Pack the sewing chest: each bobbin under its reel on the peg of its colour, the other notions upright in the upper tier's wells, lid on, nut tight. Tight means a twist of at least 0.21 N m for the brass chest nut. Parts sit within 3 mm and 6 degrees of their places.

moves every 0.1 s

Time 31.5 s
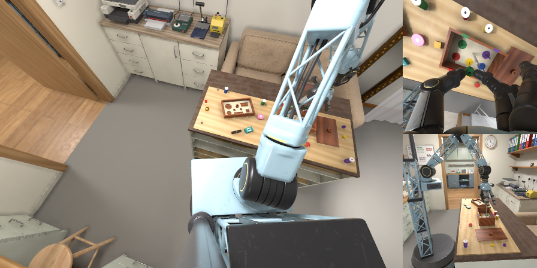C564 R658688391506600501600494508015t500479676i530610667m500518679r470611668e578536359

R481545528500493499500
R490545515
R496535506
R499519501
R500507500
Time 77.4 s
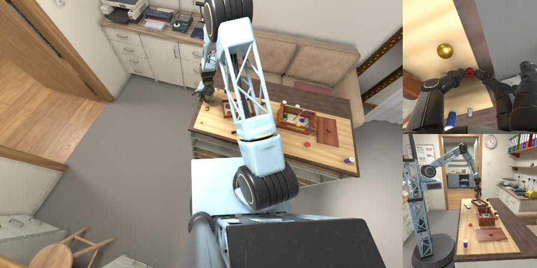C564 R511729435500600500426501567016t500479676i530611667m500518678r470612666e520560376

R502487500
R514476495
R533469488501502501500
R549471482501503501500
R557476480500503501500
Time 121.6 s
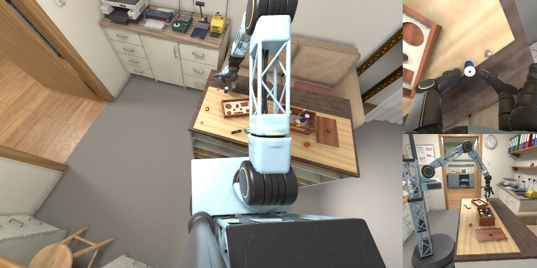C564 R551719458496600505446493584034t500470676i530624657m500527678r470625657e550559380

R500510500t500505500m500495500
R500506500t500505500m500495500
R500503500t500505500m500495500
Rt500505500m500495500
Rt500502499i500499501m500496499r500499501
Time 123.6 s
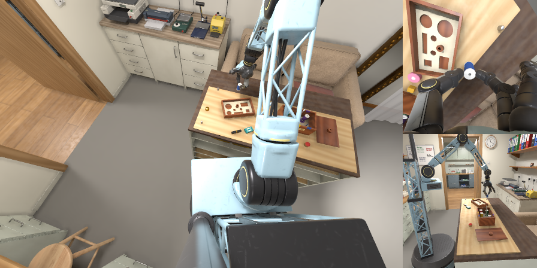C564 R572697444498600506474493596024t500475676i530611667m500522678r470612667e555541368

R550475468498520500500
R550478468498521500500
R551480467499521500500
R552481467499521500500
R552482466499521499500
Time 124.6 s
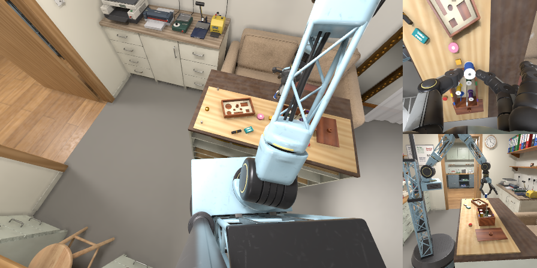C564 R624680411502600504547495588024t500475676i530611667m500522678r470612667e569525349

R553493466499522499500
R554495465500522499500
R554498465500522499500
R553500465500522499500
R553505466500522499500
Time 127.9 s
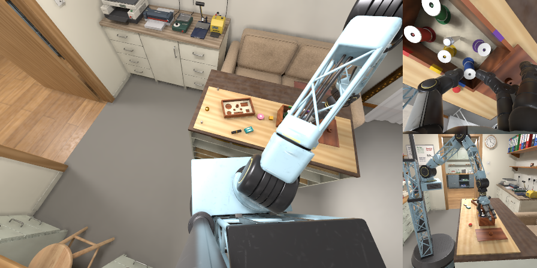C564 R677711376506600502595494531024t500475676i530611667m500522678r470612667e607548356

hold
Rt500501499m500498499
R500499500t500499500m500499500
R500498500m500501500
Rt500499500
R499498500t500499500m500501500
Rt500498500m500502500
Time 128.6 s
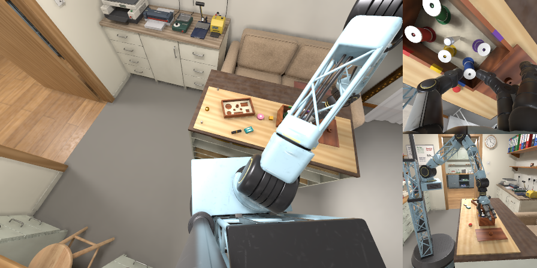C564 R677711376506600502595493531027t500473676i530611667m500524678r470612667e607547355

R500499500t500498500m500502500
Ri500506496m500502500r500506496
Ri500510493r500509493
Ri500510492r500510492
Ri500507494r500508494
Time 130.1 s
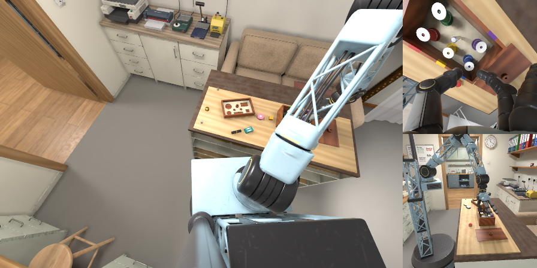C564 R677703376506600502595493531031t500471676i530625657m500526678r470624657e603543353

R490481504501505500500m500502500
R472474512501513500500
R454476518501521501500
R443482524501526502500
R439491524501528502500
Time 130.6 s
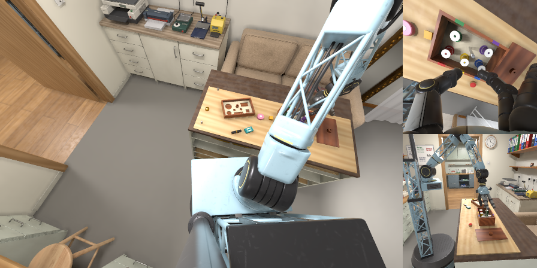C564 R662693382506600503600494506034t500471676i530625657m500528678r470624657e587535355

R438498524500528502500e443499518
R438501525500528502500e443503518
R438504526500528502500
R439507524501529502500
R440509524501528502500
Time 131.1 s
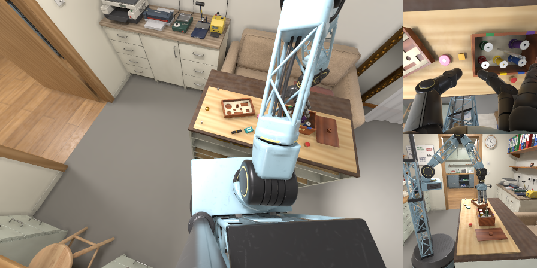C564 R630693395504600501590497456034t500471676i530625657m500528678r470624657e559536362

R439510524500528502500
R439512524500528502500
R440514524500528501500
R441515524500528501500
R441517524500527501500e449521507
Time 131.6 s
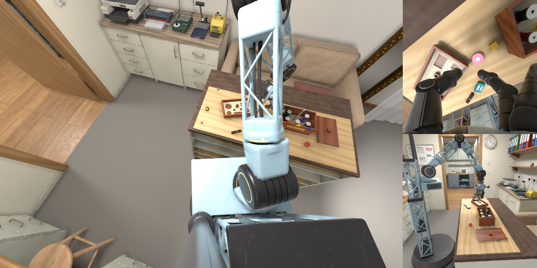C564 R600700407502600500558499419034t500471676i530625657m500528678r470624657e533543367

R442520524501527502500e452523507
R443523523501526502500
R447527522500525501500
R453530519500522501500
R468528514500515501500
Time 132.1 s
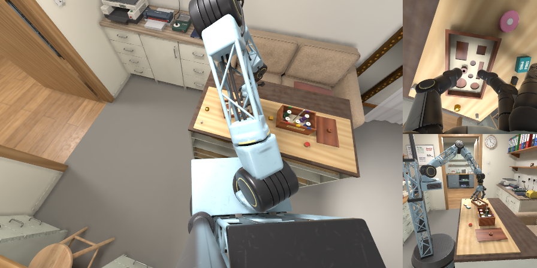C564 R572712419501600499517499401034t500471676i530625657m500528678r470624657e510557371

R484521507501508501500
R496511502
hold
hold
hold
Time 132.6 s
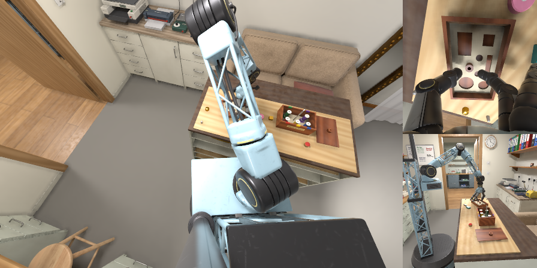C564 R568718420500600500510500400034t500471676i530625657m500528678r470624657e508561372

hold
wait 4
R501499500
hold
hold
hold
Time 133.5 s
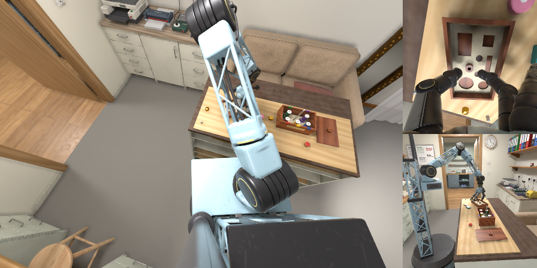C564 R568718420500600500510500401034t500471676i530625657m500528678r470624657e509560372

R500506501t500502500m500498500
R499513501t500506500m500494500
R499516501
R499515500t500506500m500494500
R500511500t500506500m500494500
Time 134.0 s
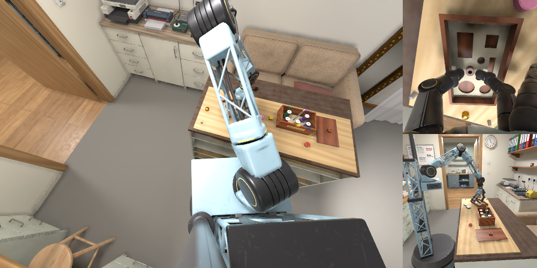C564 R568723421500600500510500401023t500476676i530625657m500522678r470624657e509564375

R500507500t500506500m500494500
Rt500501500m500498500
Rt500504498i500499501m500492497r500498501
Rt500508496i500495504m500486494r500493506
Rt500512495i500491508m500481492r500493506
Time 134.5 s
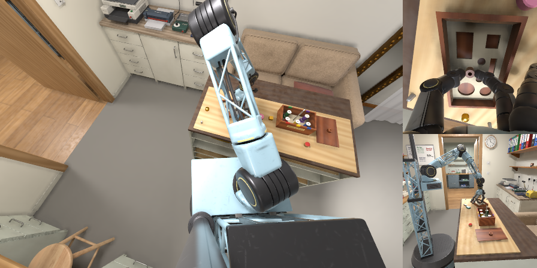C564 R568725421500600500510500401018t500478676i530623658m500519678r470622659e510565376

Rr500492506
Ri500492506r500492506
Ri500492506r500492506
Ri500492506r500492505
Ri500492505r500492505
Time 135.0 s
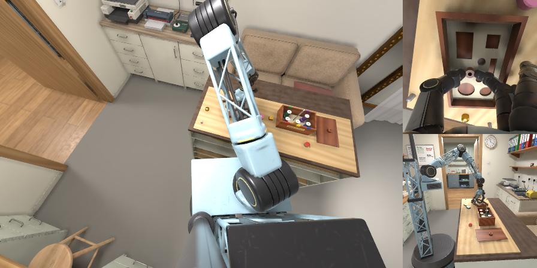C564 R568725421500600500510500401017t500479675i530611668m500519678r470610668e510565376

Ri500495503r500492505
Ri500498501r500492505
Ri500496502r500492504
hold
Ri500495502r500496502
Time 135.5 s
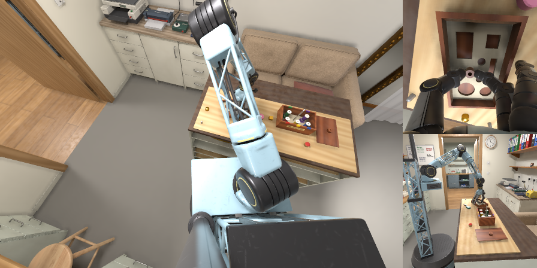C564 R568725421500600500510500401017t500479675i530604672m500519678r470598675e510565376

Ri500496502r500496502
Ri500496502
Ri500495502
R500496500
R500489500
R503477499i500498501e494487490
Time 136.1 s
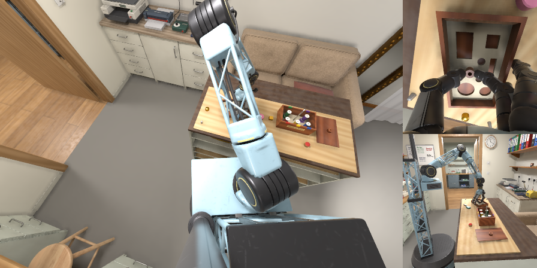C564 R568723421500600500510500401017t500479675i530596676m500519678r470596676e510564375

R506464498
R514455495500502500500
R526452493500503500500
R538455489499504500500
R545461486499505500500
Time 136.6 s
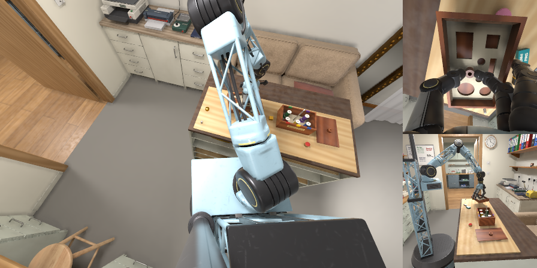C564 R578703418500600501507501400017t500479675i530596676m500519678r470596676e512551367

R548468485499506500500
R551472485500507500500e524489500
R554476484500507500500
R555479484500507500500
R555482483499506500500
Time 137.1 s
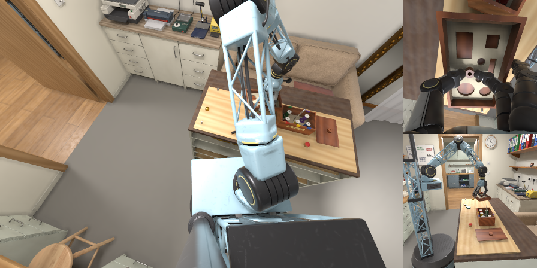C564 R603689410500600501495501400017t500479675i530596676m500519678r470596676e526544367

R556483483499507500500
R556485483500507500500
R557487484500507499500e533503507
R558490483500507499500e533507508
R557492483500507499500e535509509
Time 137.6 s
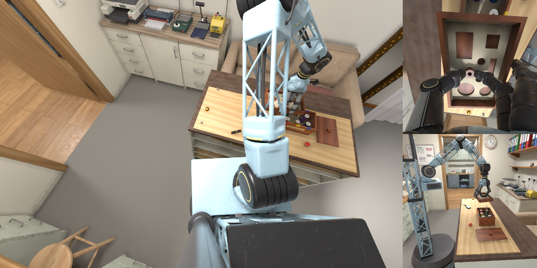C564 R632682402500600500484500401017t500479675i530596676m500519678r470596676e542544370

R558494482500507500500e539509508
R558495483500507500500e541510507
R554499484500506500500e540512507
R546503486500506499500
R534506489500504499500
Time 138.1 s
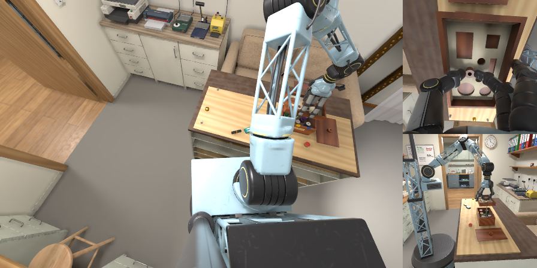C564 R659682393500600500472500404017t500479675i530596676m500519678r470596676e562550374

R521508494501503499500
R509507497
hold
R500499500
R500498500
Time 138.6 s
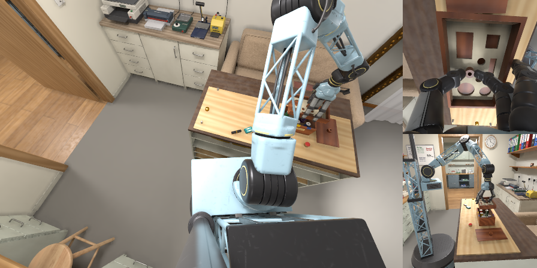C564 R665684391500600501470501405017t500479675i530596676m500519678r470596676e567552375

hold
hold
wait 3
R500502500498500501500
R499505500
R500507501498499500500
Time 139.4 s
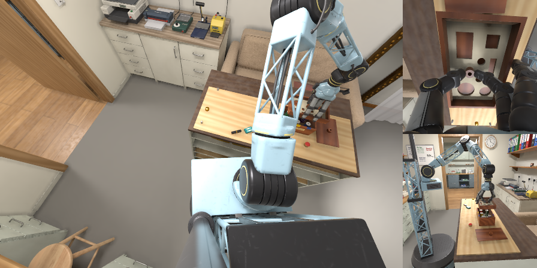C564 R665685391500600499470499405017t500479675i530596676m500519678r470596676e568554376

R500505500
R500504500
R499503500
R500502500
R499501500
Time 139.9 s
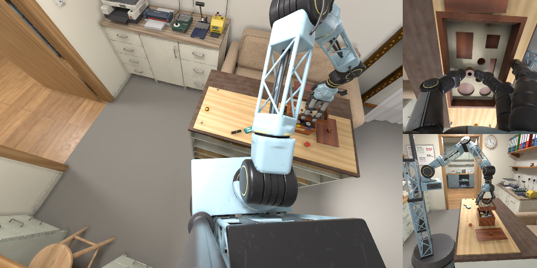C564 R665688391500600499471499404017t500479675i530596676m500519678r470596676e568555376

hold
hold
hold
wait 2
R500500500
R500502499
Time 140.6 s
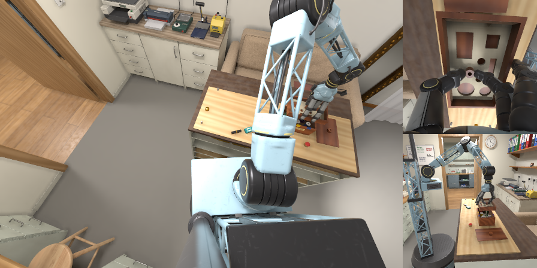C564 R665688391500600499471499404017t500479675i530596676m500519678r470596676e568556377

R500503499
R500503500
R500502500
R500502500
R500502500
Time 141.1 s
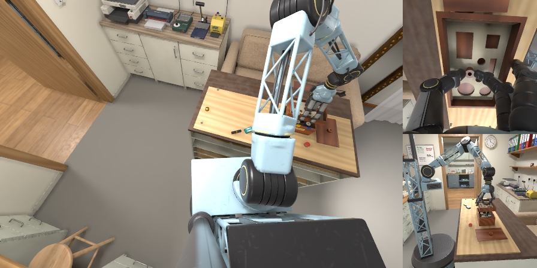C564 R665690391500600499471499404017t500479675i530596676m500519678r470596676e569556377

R500502500
hold
hold
hold
R500503500
R500507500
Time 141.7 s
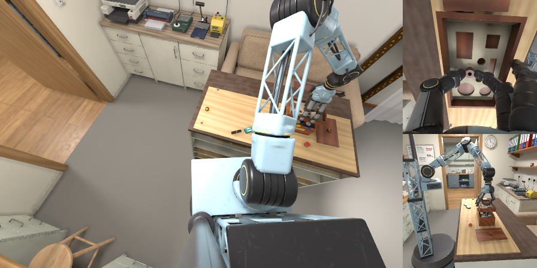C564 R665691391500600499471499404017t500479675i530596676m500519678r470596676e569557377

R500511500
R500513499
R500515499
R500516500
R500515500e503511505
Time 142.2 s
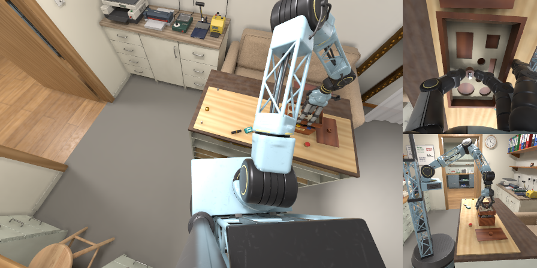C564 R665699391500600499471499404017t500479675i530596676m500519678r470596676e571561379

R500513500e502511505
R499510500
R500506500
R500504500
R500503500
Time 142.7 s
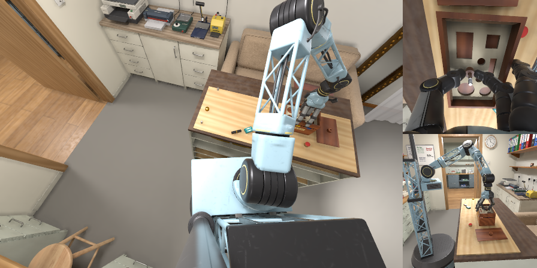C564 R665704391500600499471499404017t500479675i530596676m500519678r470596676e572564381

R500503500
R500504500
hold
R500502500
hold
hold
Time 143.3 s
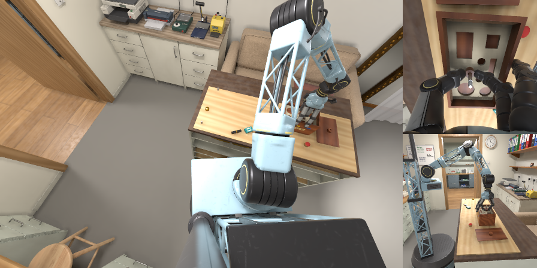C564 R665705391500600499471499404017t500479675i530596676m500519678r470596676e573565381

R500500500t500505499i500499500m500491497r500499500
Rt500500499i500500501m500499500r500500501
Rt500499500i500501500m500501500r500500501
Ri500499500r500499500
Rt500499500i500499500m500501500r500499500
Rt500499500
Rt500496500m500504500
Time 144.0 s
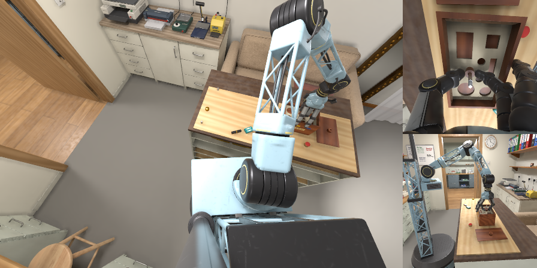C564 R665705391500600499471499404021t500477676i530596676m500521678r470597676e573565381

Rt500495500r500499500
Rt500495500
hold
hold
hold
R500490500t500497500i500506497m500502500r500507497
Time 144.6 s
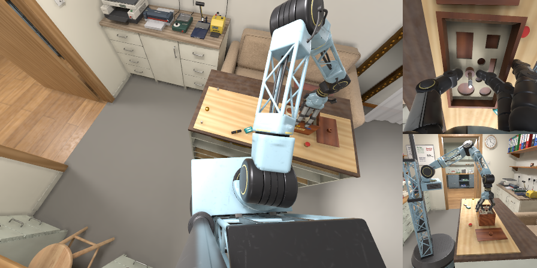C564 R665705391500600499471499404029t500472675i530596676m500525678r470596675e573565381

R497479499t500492500i500516491m500506500r500512494
R484468496500497500500t500491500i500519489m500509500r500521487
R467468492500492500500i500518488
R451480489500488500500i500514490r500516488
R442497486500486501500t500499500i500509492r500510492e464472485
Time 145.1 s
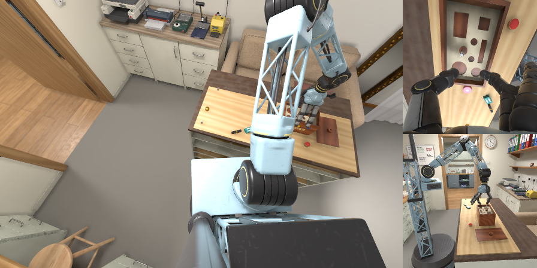C564 R654693389501600499480500402046t500463676i530618662m500533678r470618663e563552375

R438509485500485501500i500506495e466478488
R438514485499485500500r500503497e470481488
R438517485499485500500e474483487
R439519485500486501500r500501499e477486488
R441521486500486501500e480489490
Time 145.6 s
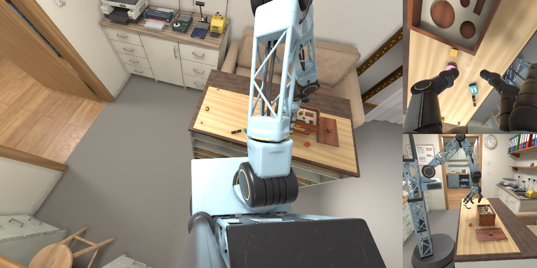C564 R620701381500600500508500400047t500463676i530624657m500534678r470624657e548542368

R441522486500486500500
R442524486500486500500
R443526486500486500500
R446529487499487501500
R451530488499489501500e497508507
